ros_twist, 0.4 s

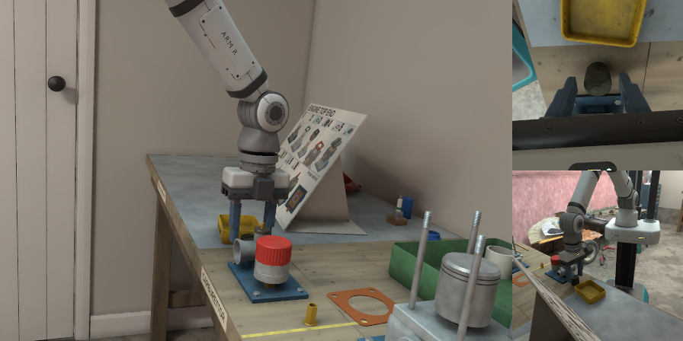R 644 -127 39, -1 0 -100, 93 -38 0, 52. Camera 123 -641 307, 70 69 -20, 71 -69 10

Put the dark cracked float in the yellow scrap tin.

twist: {linear: {x: -0.001, y: 0.000, z: 0.002}, angular: {x: 0.00, y: -0.01, z: 0.00}}
gripper: {position: 0.000}
